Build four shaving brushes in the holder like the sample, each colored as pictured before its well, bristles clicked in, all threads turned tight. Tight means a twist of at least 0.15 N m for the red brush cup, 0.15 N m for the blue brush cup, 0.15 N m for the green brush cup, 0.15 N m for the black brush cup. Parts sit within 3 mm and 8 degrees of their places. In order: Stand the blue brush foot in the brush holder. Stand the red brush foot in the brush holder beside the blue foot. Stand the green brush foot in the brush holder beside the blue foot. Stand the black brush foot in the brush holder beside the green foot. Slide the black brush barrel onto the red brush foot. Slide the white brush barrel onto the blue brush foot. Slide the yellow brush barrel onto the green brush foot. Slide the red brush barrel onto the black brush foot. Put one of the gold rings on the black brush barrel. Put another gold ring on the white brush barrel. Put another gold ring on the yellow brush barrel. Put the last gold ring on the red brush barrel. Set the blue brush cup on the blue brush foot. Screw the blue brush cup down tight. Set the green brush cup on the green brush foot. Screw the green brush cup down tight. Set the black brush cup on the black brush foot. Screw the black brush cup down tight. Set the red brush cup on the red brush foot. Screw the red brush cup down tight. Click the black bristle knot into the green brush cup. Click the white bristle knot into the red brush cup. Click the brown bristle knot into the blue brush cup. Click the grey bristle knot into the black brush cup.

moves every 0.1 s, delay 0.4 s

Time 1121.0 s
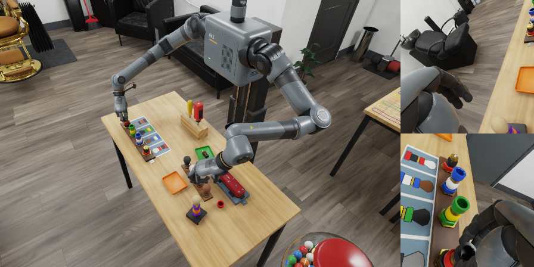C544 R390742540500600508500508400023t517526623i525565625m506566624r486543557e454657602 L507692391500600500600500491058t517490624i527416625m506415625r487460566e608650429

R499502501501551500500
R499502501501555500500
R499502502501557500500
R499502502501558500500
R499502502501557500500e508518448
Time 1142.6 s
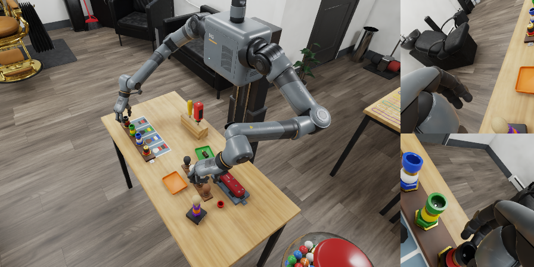C544 R391743540505599510452511413042t517517623i526576624m506576624r487540566e459656610 L507692391500600500600500491058t517490624i527416625m506415625r487460566e609650429

R499497500500444499500
R499497500500443499500
R499497500500444500500
R499497501501447500500
R498497501501467500500
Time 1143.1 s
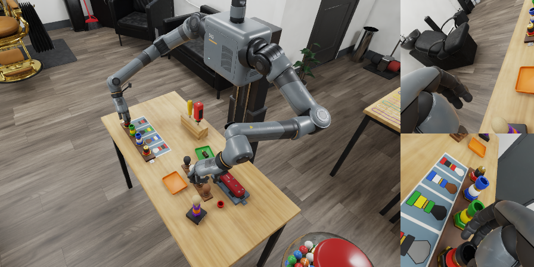C544 R391744540494599509542511410042t517517623i526576624m506576624r487540566e448655594 L507692391500600500600500491058t517490624i527416625m506415625r487460566e609650429

R498497500501488500500
hold
hold
hold
hold
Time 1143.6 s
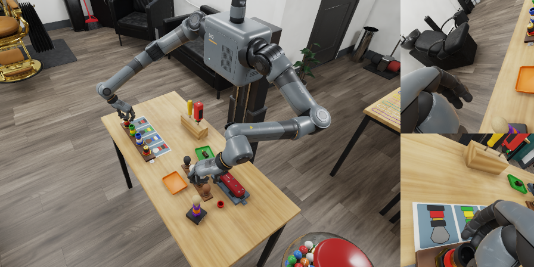C544 R391743540489599501599511487042t517517623i526576624m506576624r487540566e441653574 L507692391500600500600500491058t517490624i527416625m506415625r487460566e609650429

R500499499
R500499499
hold
hold
R500500500500501500500t500502500i500498500m500497500
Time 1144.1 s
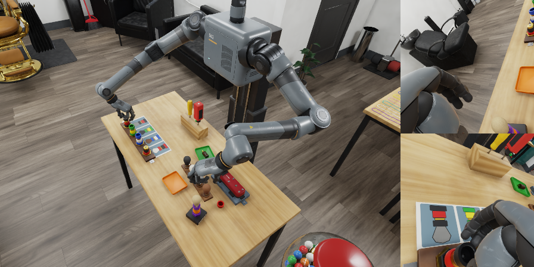C544 R391743541489599501599511491042t517517623i526576624m506576624r487540566e441653573 L507692391500600500600500491058t517490624i527416625m506415625r487460566e609650429

R500500500500502500500t500504500i500496500m500495500
R501500500500502500500t500504500i500496500
Rt500504500i500496500m500495500
R500499500500501500500t500503500i500496500m500495500
Rt500503500i500496500m500495500
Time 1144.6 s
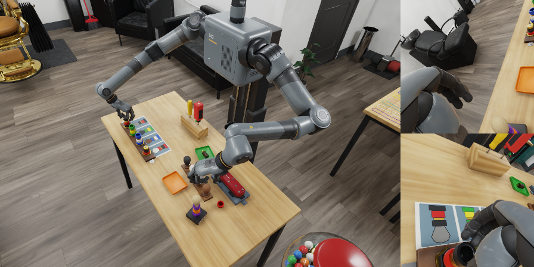C544 R390742540489599501599511490040t517518623i526575624m506575624r487540566e441653573 L507692391500600500600500491058t517490624i527416625m506415625r487460566e609650429

R500500500500501500500t500504500i500496500m500495500
Rt500499500i500496500m500499500
Ri500496500
R500500500500504500500t500509498i500497499m500495498
R500502500500522500500t503531491i499488496m500486494r500500498e501499511
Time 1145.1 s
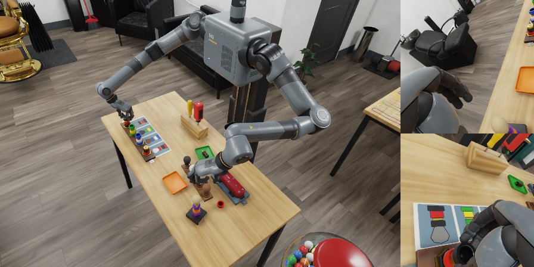C544 R391742540489599501599511488029t517522623i525568624m506567625r487540566e441653574 L507692391500600500600500491058t517490624i527416625m506415625r487460566e609650429

R500503499500541500500t504539485i499484494m500482492r500500497
R499502499499552500500t505539485i499482494m500481492
R499502499499555500500t506542481i498480492m500479490r500500497
R499502500500557499500t507545477i498477491m500477489r500500497
R499502500500557499500t507547475i498476490m500476488e522501545
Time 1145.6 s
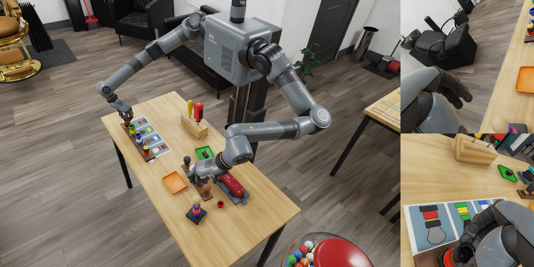C544 R391743540490599504593511466025t517525623i525566624m506566624r487540565e441653576 L507692391500600500600500491058t517490624i527416625m506415625r487460566e609650429

R498502500500554500500r500500497
R499502500500552500500
R499502499499550500500e530514524
R499502500499550501500r500501498e539529513
R499502501500550500500
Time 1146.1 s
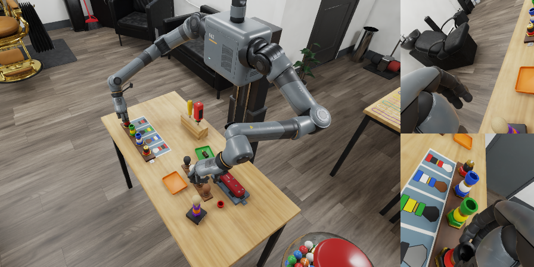C544 R390743540499599511519511402023t516526623i525566624m506566624r487540561e450655598 L507692391500600500600500491058t517490624i527416625m506415625r487460566e608650429

R498502501501551500500e539535491
R498502500501552500500t509546475r500501499
R499502501501555500500
R499502502501556500500
R499502502501557500500
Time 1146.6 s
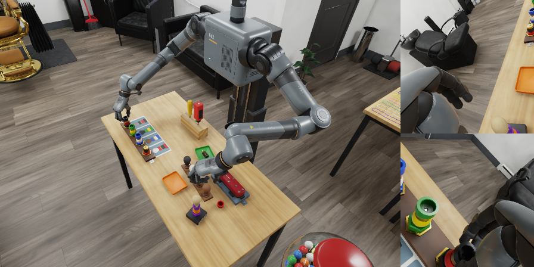C544 R390743540508599507432511427023t516526623i525566624m506566624r487541558e466663608 L507692391500600500600500491058t517490624i527416625m506415625r487460566e608650429

R499502502502557500500
R500502502502558500500e499511450
R500502501502557500500
R501502502501557499500e483498453
R502502501501558499500e475492461
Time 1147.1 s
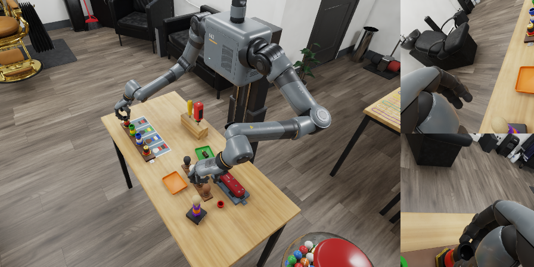C544 R389743540511599497401511510023t517526623i525566624m506566624r487542557e482681591 L507692391500600500600500491058t517490624i527416625m506415625r487460566e608650429

R501502501501558499500
R501502501501557499500
R502502500501557499500e470478462
R502502500501557499500
R502502500500557499500
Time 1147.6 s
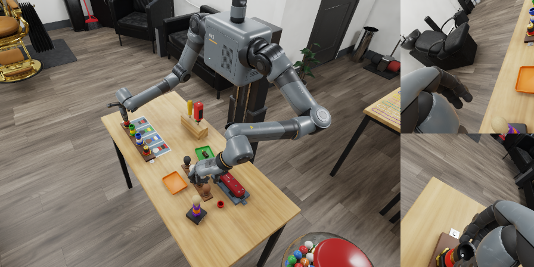C544 R389743541502599489471511595023t517526623i525566624m506566624r487542557e476682567 L507692391500600500600500491058t517490624i527416625m506415625r487460566e609650429

R502502498500542499500
R501502498500520499500
hold
hold
R500500500500499500500t505535486i499482494m500482492
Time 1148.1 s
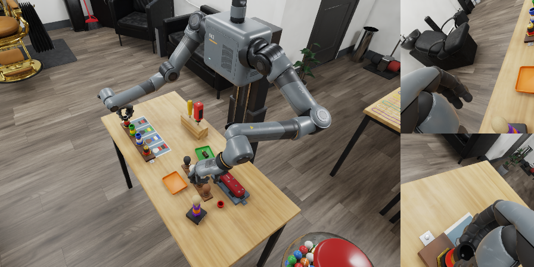C544 R390743541492599492567511573023t517526623i525566624m506566624r487542557e461671549 L507692391500600500600500491058t517490624i527416625m506415625r487460566e609650429

R500499500499498500500t501511498i500495499m500494499
R500500499499498500500t500499500i500501500m500501500
R500500499t500499500i500501500
R500500500500499500500t500499499i500502499m500502499
R499500500500495500500t500499500i500502500m500502500
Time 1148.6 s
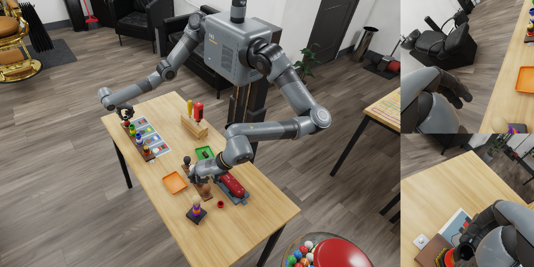C544 R390743541492599493573510567024t517526623i525566624m506566624r487542557e458668547 L507692391500600500600500491058t517490624i527416625m506415625r487460566e609650429

R499500501500477501500t500494499i501506500m500506500r500499502
R499500501500458501500t500493500i501509500m500510500r500499505
R500500500500447500500t500495500i501506500m500508500r500498506
R499499500500444500500m500503500r500499506
R498500500500443501500t500500501r500500505
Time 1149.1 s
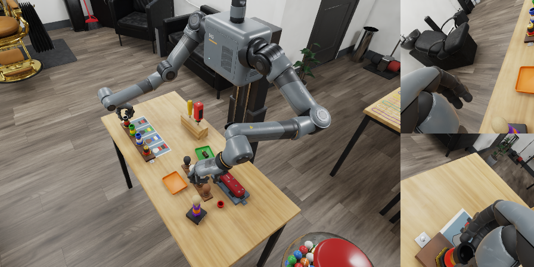C544 R390742541493599492567511573030t517522623i526569624m506569624r487542557e458668547 L507692391500600500600500491058t517490624i527416625m506415625r487460566e609650429

R499500499500443501500t500501501r500500503e523515547
R499500499500444500500
R500501499500443500500t500501500r500500501
R499501499499443500500e511497553
R500500499499443500500
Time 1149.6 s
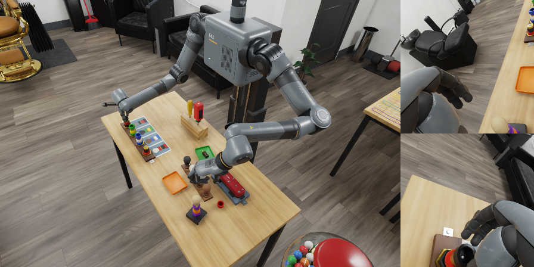C544 R389742540502599490474511596044t517516623i526576624m506577624r487540565e473681561 L507692391500600500600500491058t517490624i527416625m506415625r487460566e609650429

R500499499499443500500
R499500499498444501500e490478547
R499500499498443501500
R499499500499444500500
R499499501499447500500
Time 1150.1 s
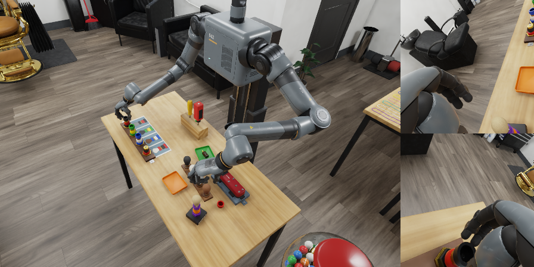C544 R390743540510599497407511534042t517517624i526576624m506576624r487540567e480681588 L507692391500600500600500491058t517490624i527416625m506415625r487460566e608650429

R498498501498449500500
R498498501499453500500
R497497502499455500500e469476493
R498497501499454499500
R499497500499452499500
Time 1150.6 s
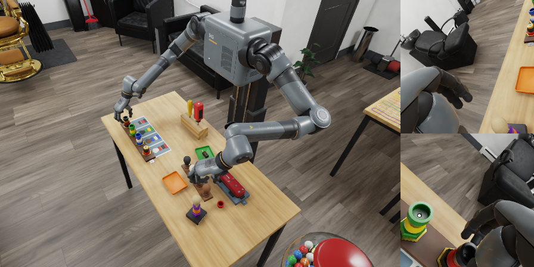C544 R391743539508599508424511435042t517517624i526576624m506576624r487540567e468665609 L507692391500600500600500491058t517490624i527416625m506415625r487460566e609650429

R499497499499449500500
R499497499499445500500
R498497500500444500500
R499497500500443499500
R499497500500443499500
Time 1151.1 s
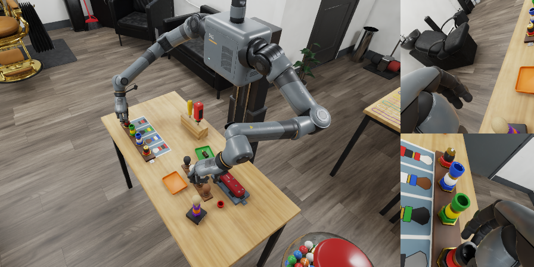C544 R391744540498599511513511401042t517517624i526576624m506576624r487540567e453654604 L507692391500600500600500491058t517490624i527416625m506415625r487460566e609650429

R499497501500444500500
R498497501501457500500
R498497500501479500500
hold
hold
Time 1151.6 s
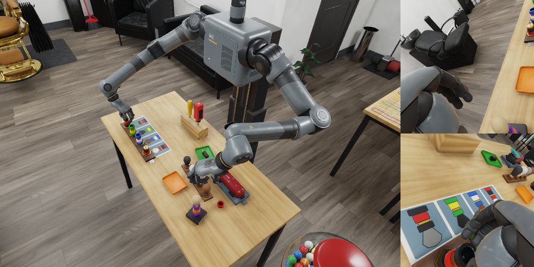C544 R391743540490599503592510463042t517517624i526576624m506576624r487540567e443654581 L507692391500600500600500491058t517490624i527416625m506415625r487460566e609650429

hold
R500499500500501500500t500505500i500496501m500496501
R500499500500502500500
Rt500505500i500496500m500495500
R500500500500501500500t500504500i499494500m500494500
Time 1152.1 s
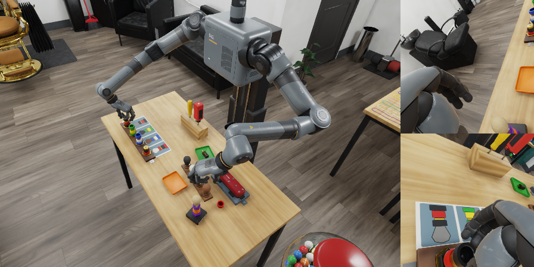C544 R391743540489599501599511491042t517517624i526576624m506576624r487540567e441653573 L507692391500600500600500491058t517490624i527416625m506415625r487460566e609650429

R500500500500501500500t500504500i499494500m500494500
Rt500504500i499495500m500495500
R500500500500501500500t500499500i499494500m500499500
Rt501510498i500494499m500495498
R500500500500501500500t503530490i499485495m500486494r500500497
